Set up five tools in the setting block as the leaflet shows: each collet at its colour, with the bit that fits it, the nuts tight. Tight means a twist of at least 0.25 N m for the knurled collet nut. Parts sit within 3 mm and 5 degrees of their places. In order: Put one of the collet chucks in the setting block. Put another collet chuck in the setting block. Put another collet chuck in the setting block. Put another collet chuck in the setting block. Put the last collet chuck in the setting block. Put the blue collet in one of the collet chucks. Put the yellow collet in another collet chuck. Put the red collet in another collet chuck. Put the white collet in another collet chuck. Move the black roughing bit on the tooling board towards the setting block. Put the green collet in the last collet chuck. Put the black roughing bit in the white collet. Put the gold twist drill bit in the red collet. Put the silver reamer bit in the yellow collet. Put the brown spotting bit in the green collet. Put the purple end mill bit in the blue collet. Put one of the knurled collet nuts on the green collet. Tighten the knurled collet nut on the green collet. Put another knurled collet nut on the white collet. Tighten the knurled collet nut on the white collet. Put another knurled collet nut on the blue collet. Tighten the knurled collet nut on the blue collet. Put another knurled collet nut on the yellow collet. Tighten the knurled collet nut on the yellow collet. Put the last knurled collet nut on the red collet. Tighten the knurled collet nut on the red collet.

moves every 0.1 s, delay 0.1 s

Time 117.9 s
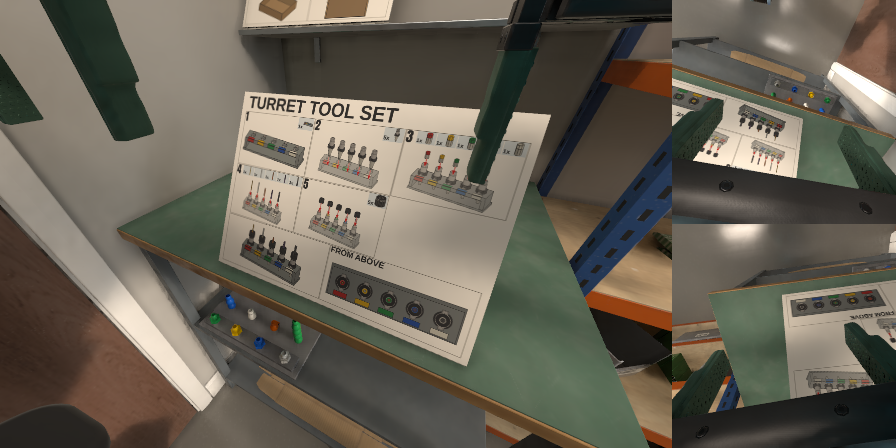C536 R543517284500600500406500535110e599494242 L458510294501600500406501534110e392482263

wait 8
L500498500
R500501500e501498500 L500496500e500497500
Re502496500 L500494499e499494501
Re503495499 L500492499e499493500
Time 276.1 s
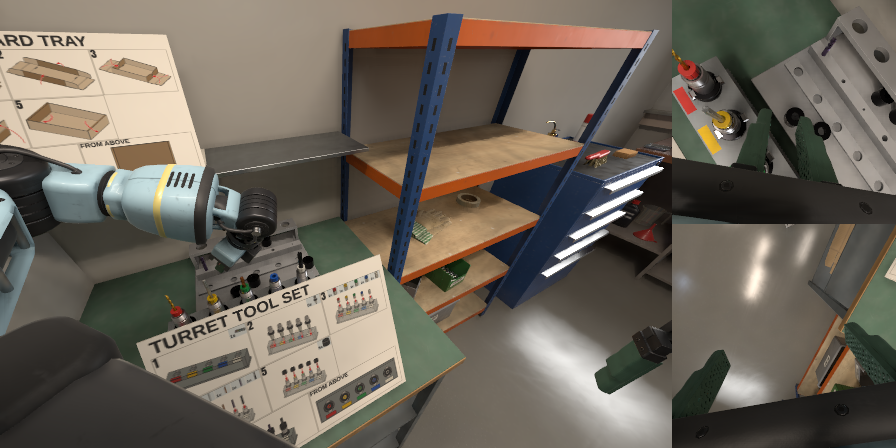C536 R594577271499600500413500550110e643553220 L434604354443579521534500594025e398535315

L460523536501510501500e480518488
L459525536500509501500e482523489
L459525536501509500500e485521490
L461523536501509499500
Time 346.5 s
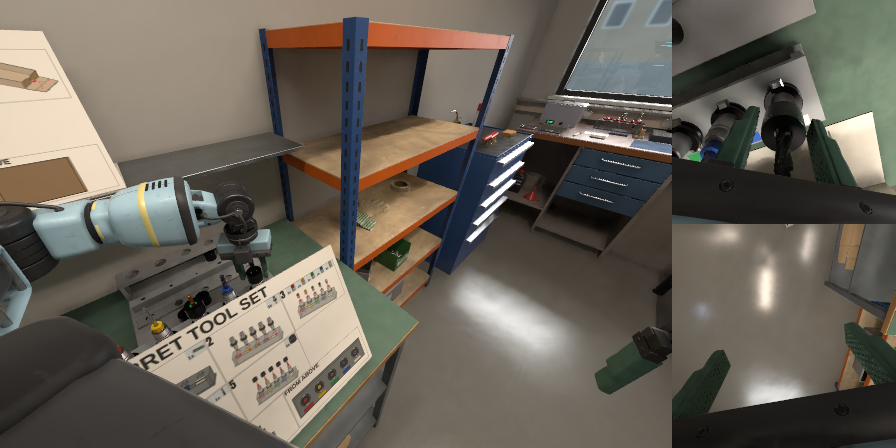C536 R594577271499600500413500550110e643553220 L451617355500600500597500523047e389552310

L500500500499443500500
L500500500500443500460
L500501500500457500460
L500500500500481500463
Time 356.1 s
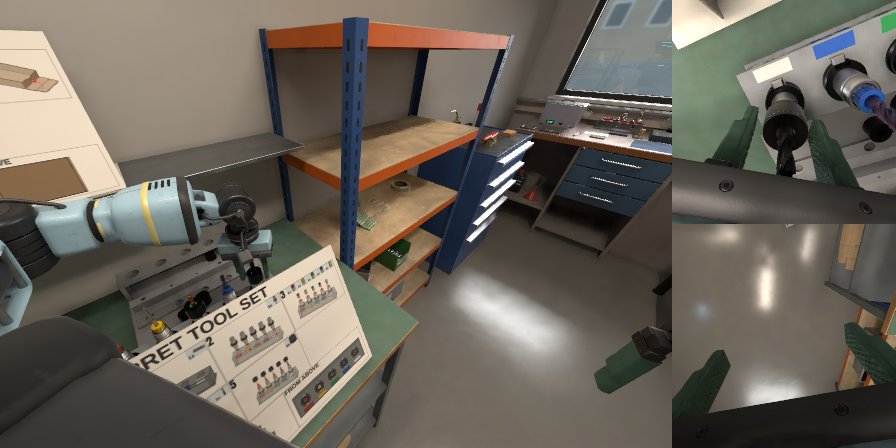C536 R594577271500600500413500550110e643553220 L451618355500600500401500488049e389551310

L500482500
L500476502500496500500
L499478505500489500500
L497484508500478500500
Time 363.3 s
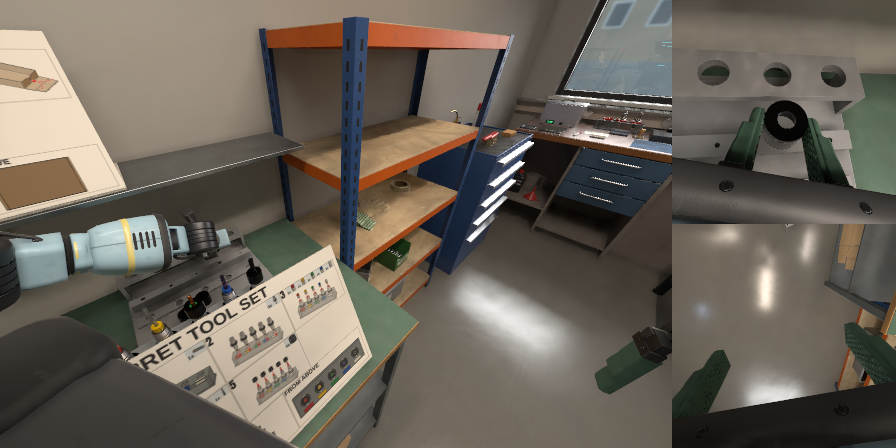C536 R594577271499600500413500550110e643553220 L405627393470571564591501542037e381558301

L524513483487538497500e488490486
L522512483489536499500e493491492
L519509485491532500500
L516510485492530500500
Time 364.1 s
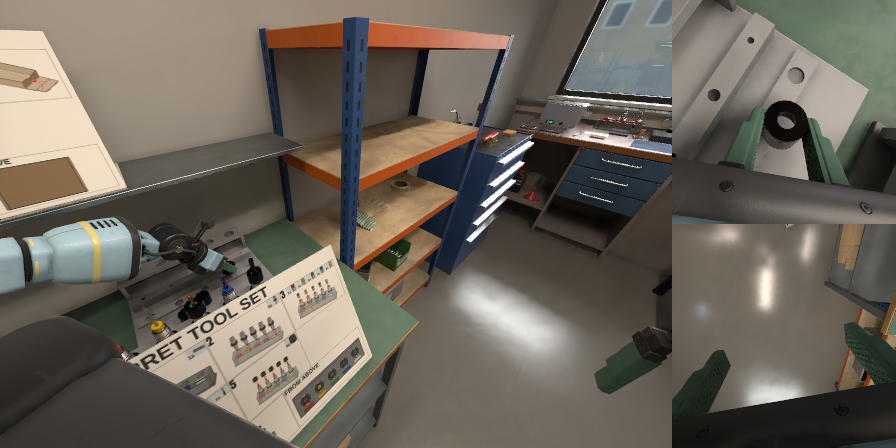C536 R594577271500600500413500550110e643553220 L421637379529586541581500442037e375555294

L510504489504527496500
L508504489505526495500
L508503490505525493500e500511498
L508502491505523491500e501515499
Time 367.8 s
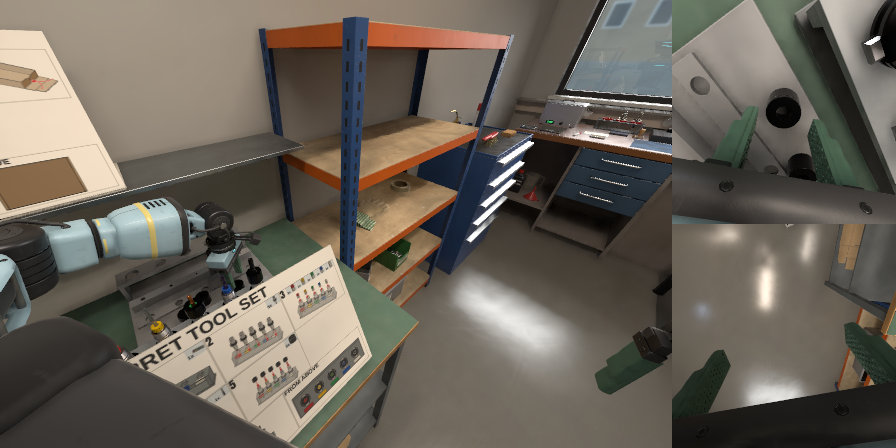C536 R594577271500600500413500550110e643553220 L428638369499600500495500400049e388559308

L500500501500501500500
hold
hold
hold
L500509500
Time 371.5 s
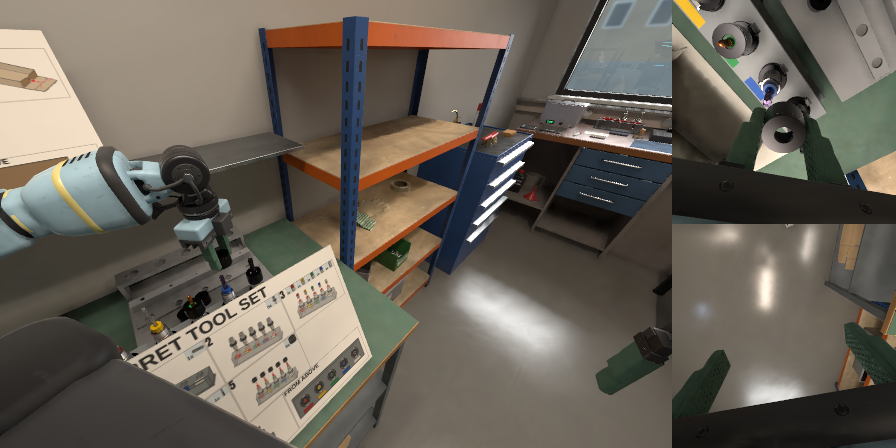C536 R594577271499600500413500550110e643553220 L439596347501600500505500600036e378548299

L503511491500475501500
L501509495499487501500
L500502499499496500500
hold
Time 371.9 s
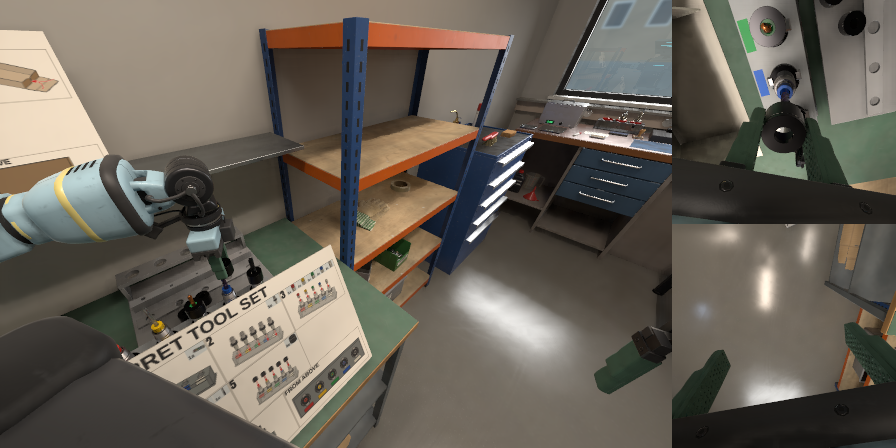C536 R594577271499600500413500550110e643553220 L440600344500600500474500597036e378548298

hold
L496506498
L492514496
L493527497
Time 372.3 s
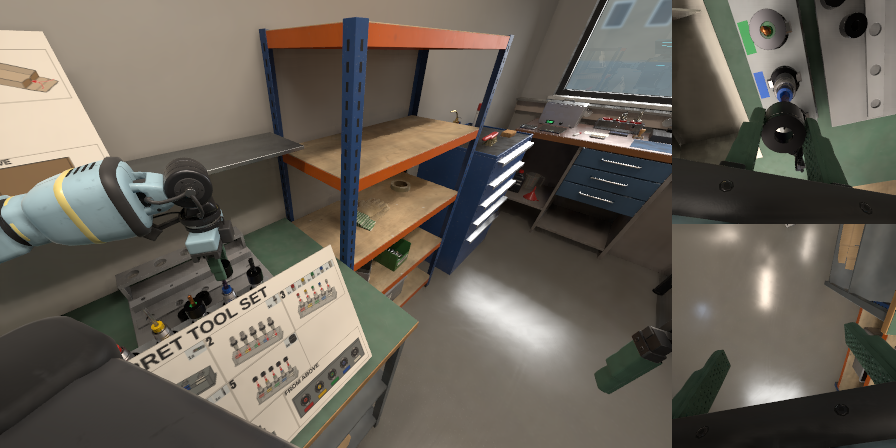C536 R594577271499600500413500550110e643553220 L439601343500600499474501597036e377548298

L497535500
L500529501
L501517500
L500511500
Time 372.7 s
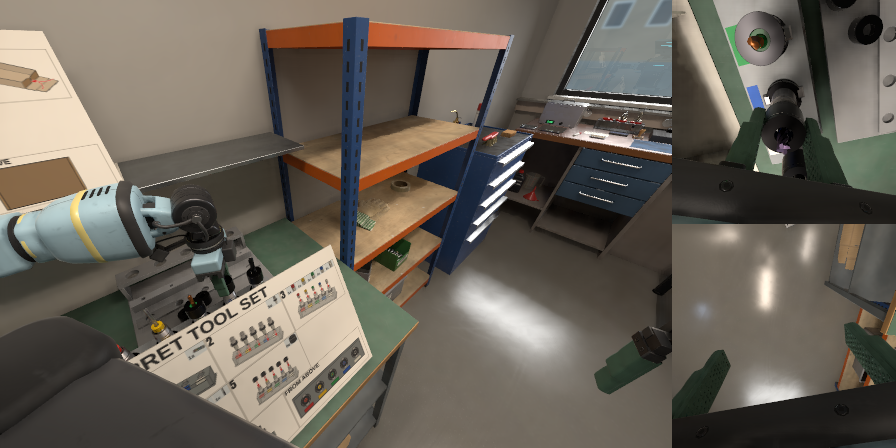C536 R594577271500600500413500550110e643553220 L438614343500600499474501597036e376551296

L500509499
L500506500
L501502500501504500500
L501502500500524500500
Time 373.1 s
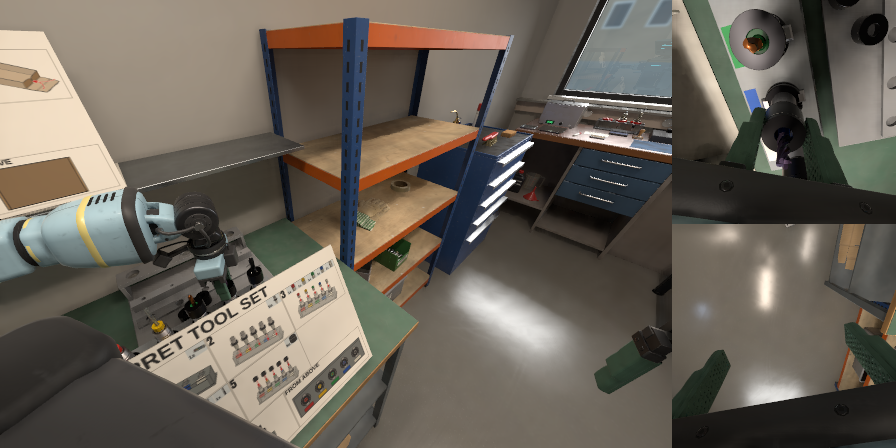C536 R594577271500600500413500550110e643553220 L438617343500600500475500597036e377552297

L500502501500547500500
L501502500500557500500e499498500
L501502500500559500500
L501502500500560500500
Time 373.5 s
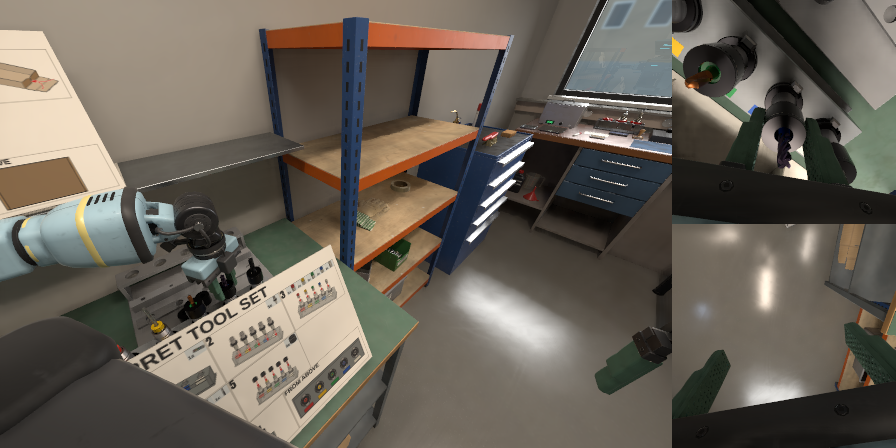C536 R594577271499600500413500550110e643553220 L437616343500600500541500591036e376551297

L501502500500560500500
L501502500500559500500
L501502499500559500500
L501502499500560500500e500497500
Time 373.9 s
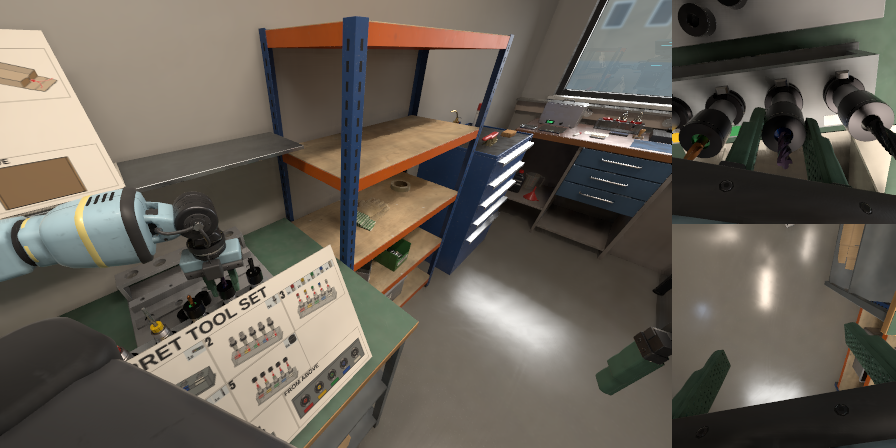C536 R594577271500600500413500550110e643553220 L438616343500600500597500526036e376552297

L501502499500560500500
L500502499500559500500
L500502499500559500500
L500502499500560500500
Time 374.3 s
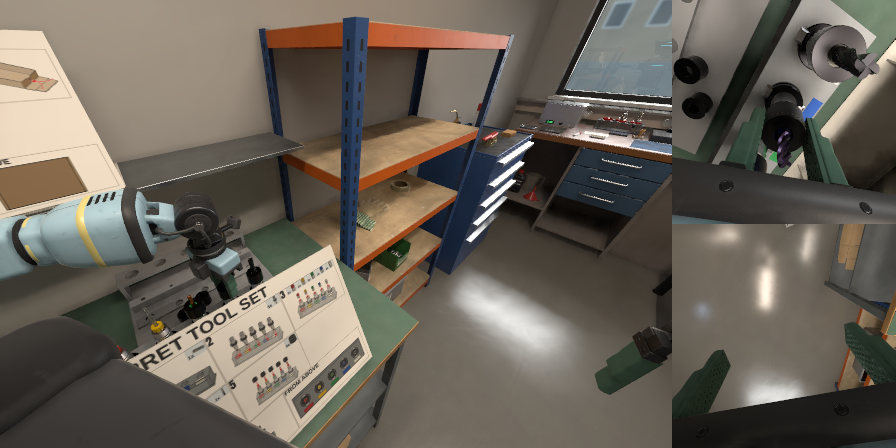C536 R594577271499600500413500550110e643553220 L438617343500600500581500441036e377551297

L500502499500560500500
L499502499500559500500e500498500
L499502499500559500500
L499502499500560500500
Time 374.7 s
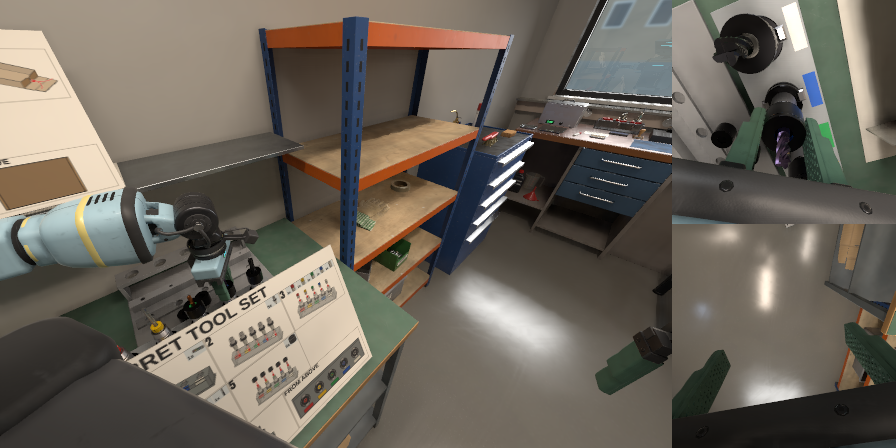C536 R594577271499600500413500550110e643553220 L438617343500600500505500400036e376551297

L499502499500560500500
L499502500500559500500
L499502500500559500500
L499502500500559500500e500497500
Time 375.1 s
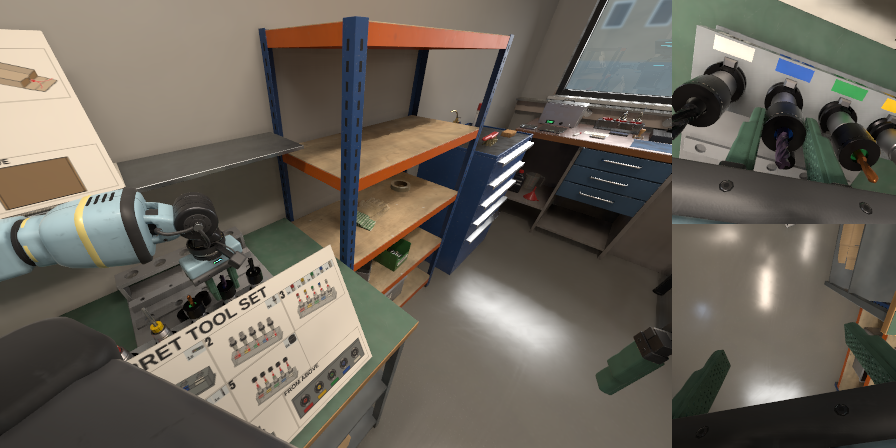C536 R594577271499600500413500550110e643553220 L438617342500600500419500442036e376551297

L499502500500559500500
L499502500500560500500
L499502501500560500500
L499502501500559500500
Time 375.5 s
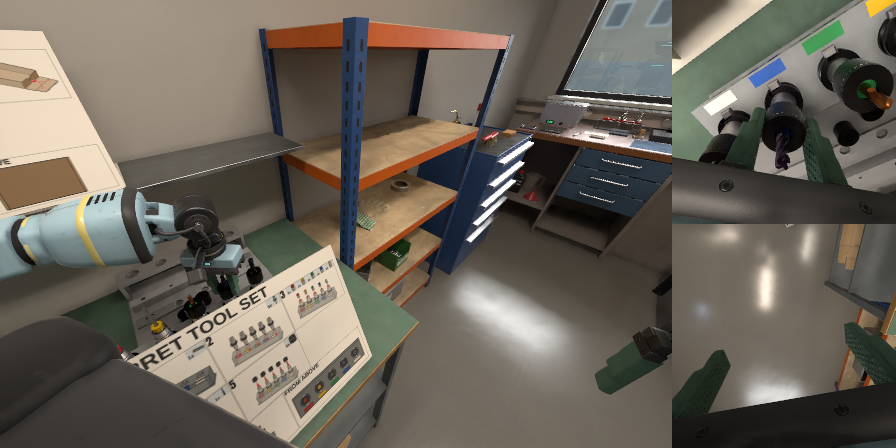C536 R594577271499600500413500550110e643553220 L438617343500600500401500516036e376551297

L500502501500555500500
L500502501500535500500
hold
hold
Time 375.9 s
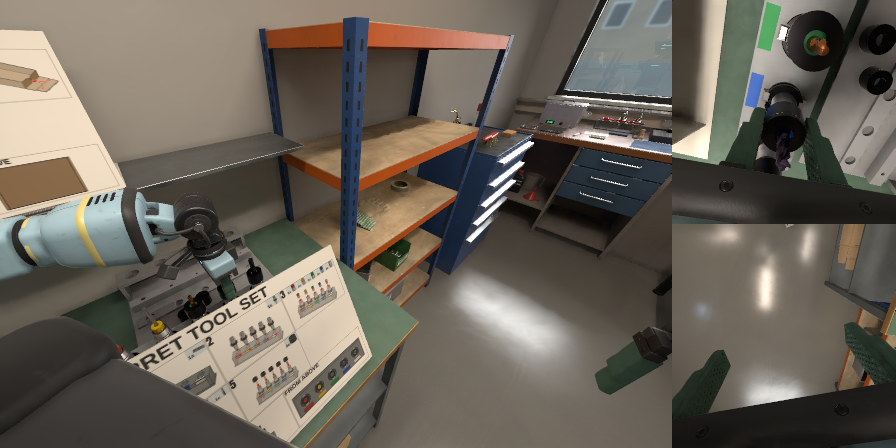C536 R594577271500600500413500550110e643553220 L438617343500600500430500571036e376551297

hold
L500502501500501500511
hold
hold
L500500500
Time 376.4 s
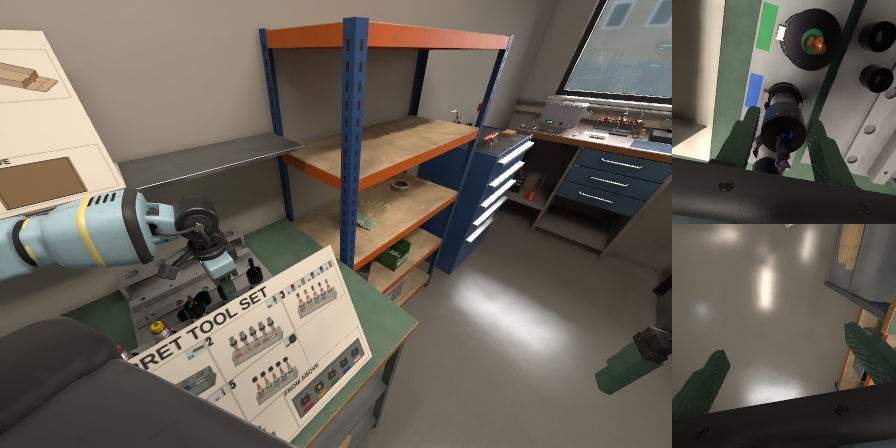C536 R594577271499600500413500550110e643553220 L437617343500600500431500572047e377551297

L500499499500487500500
L500499499500464500500e500496500
L500500500500448500500
L501500500500443500500
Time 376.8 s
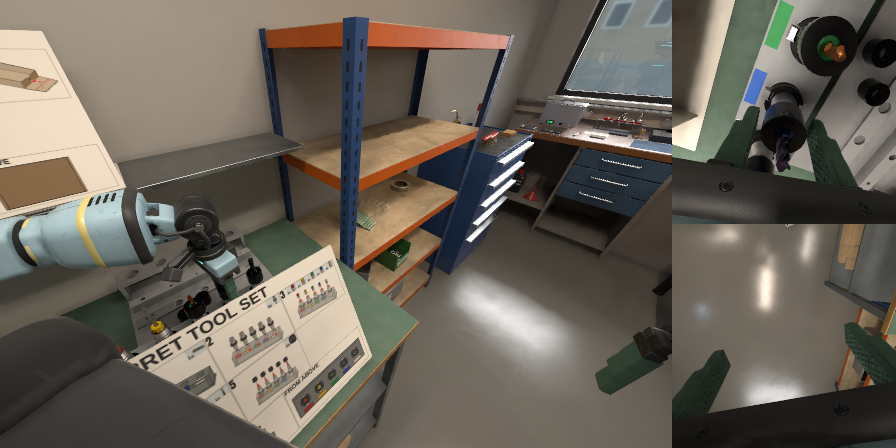C536 R594577271500600500413500550110e643553220 L438617343500600500415500552047e377551297

L500500500500442500500
L500499500500443500500
L500500500500443500500
L500500500500442500500
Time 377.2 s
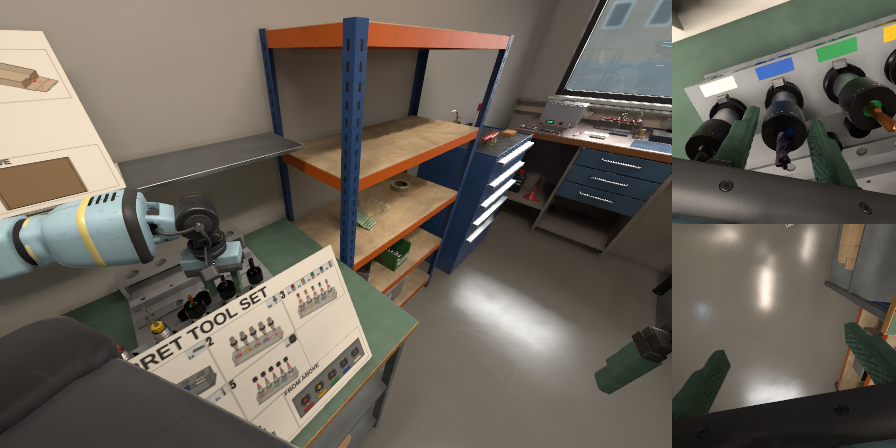C536 R594577271500600500413500550110e643553220 L438617343500600500405500469047e377551297

L500500500500442500500e500497500
L500501500500443500500
L500500500500443500500
L500501499500442500500
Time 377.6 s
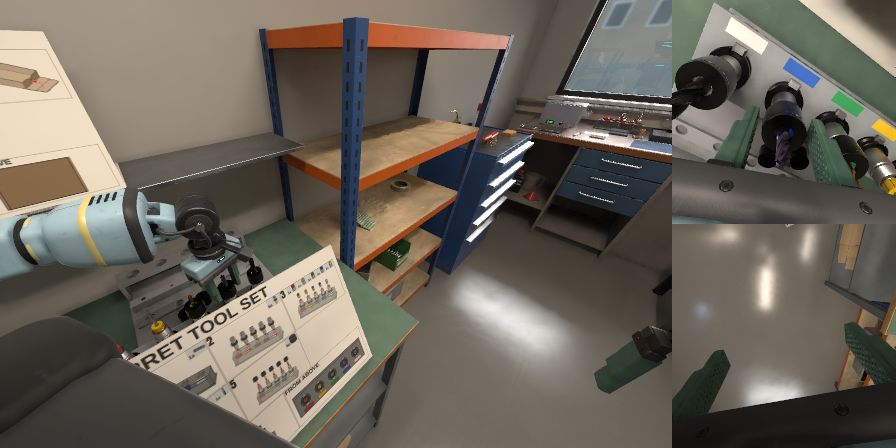C536 R594577271500600500413500550110e643553220 L438617343500600500462500407047e377551297

L500500500500442500500
L500500500500443500500
L500500500500443500500
L500500500500443500500e501497501
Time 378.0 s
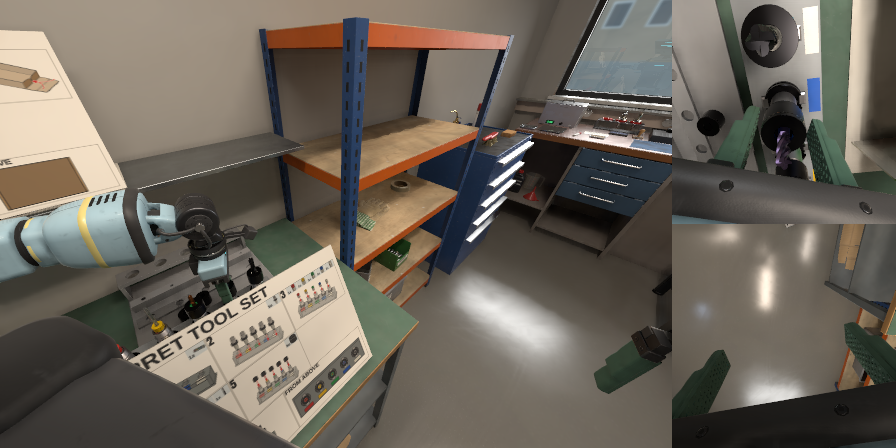C536 R594577271500600500413500550110e643553220 L438617343500600500547500412047e377552297

L500500500500443500500
L500500500500442500500
L500501500500442500500
L500500500500443500500
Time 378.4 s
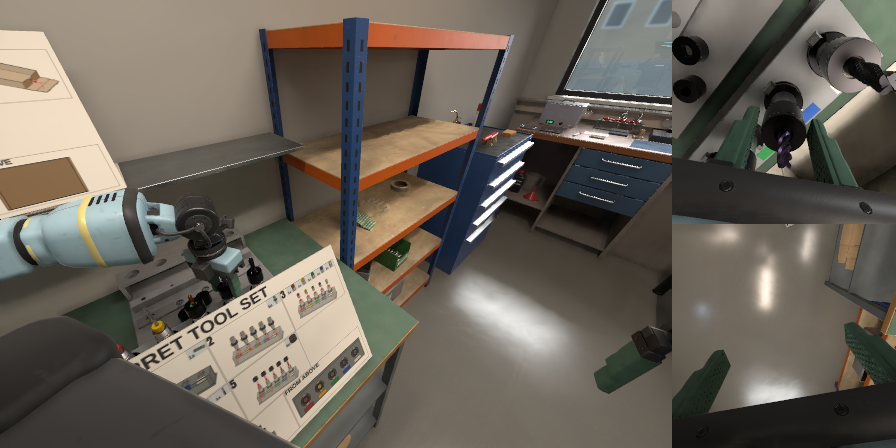C536 R594577271500600500413500550110e643553220 L438617343500600500598500479047e377551297

L500500500500443500500
L500500500500443500500
L500500500500443500500e501499501
L500500500499442500500
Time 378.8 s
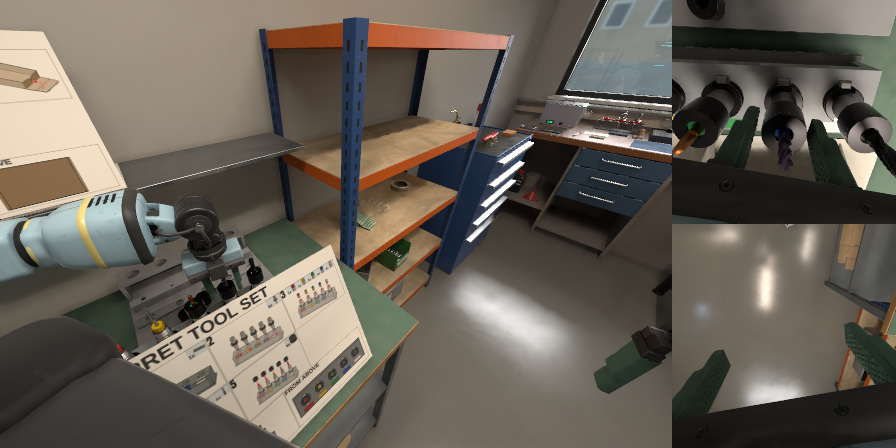C536 R594577271500600500413500550110e643553220 L438617343500600500580500561047e376552297

L500500500499442500500
L500500500500443500500
L500500500500456500460
L500500500500479500460
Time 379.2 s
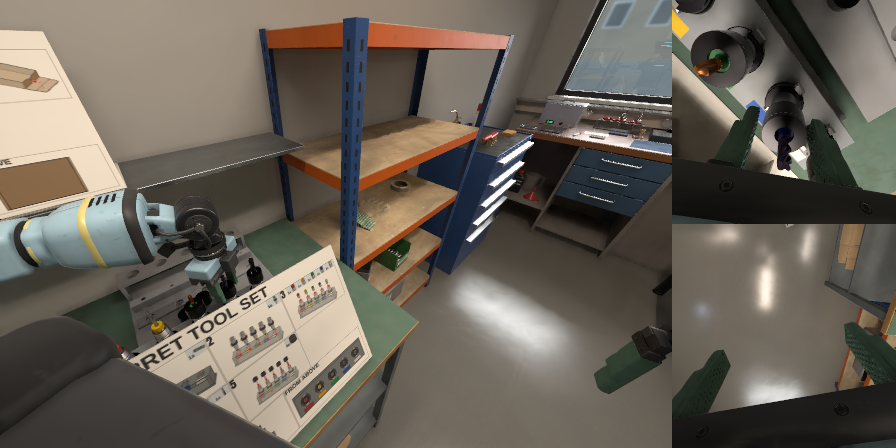C536 R594577271500600500413500550110e643553220 L438617343500600500505500600047e376552297

L500500500500494500460
L500500500500499500464
hold
hold
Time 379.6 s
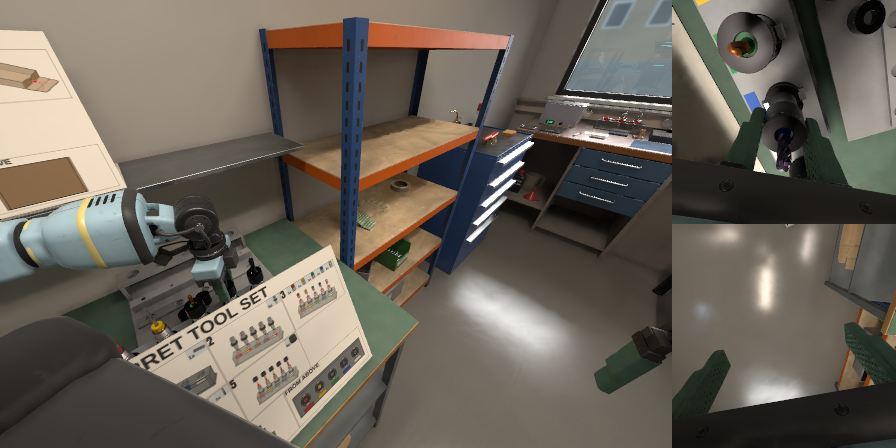C536 R594577271500600500413500550110e643553220 L438617343500600500485500599036e376552297

L500500500500514500500e500496501
L500500500500537500500
L500500500500552500500
L500500500500556500500
